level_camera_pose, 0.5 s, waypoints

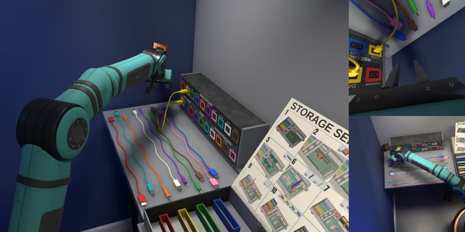R -42 514 1215, 13 71 69, -98 0 18, 37. Camera 641, 1 48 88, 100 -2 0
R489628554513571569402500518037

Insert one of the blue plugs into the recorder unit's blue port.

R492649558503571570400500504037
